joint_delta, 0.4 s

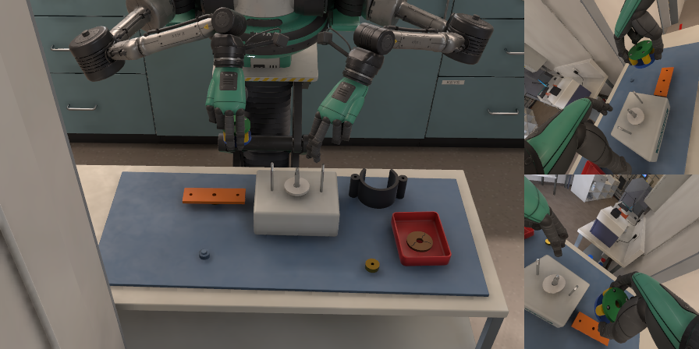R joints 89 33 -66 117 55 -102 71, 482 -43 1033, -2 -1 -100, 100 0 -2, 51, tips 15 14 124, 24 80 125, 6 80 125, -10 43 56, -22 42 51. L joints 80 60 -56 119 79 -74 19, 484 147 1020, -1 0 -100, -80 60 0, 96, tips 15 9 124, 24 -104 125, 6 -104 126, -10 -41 65, -22 -39 59. Torso joints 227. Base. Camera 1473 50 1808, -75 -3 -67, -4 100 -1

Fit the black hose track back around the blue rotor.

R523333445356452512534485t500514498i499492499m500494499r500500499l500500500 L417679549508667575258500t500500500i500500500m500499500r500500501l500500500 T501 B500500500
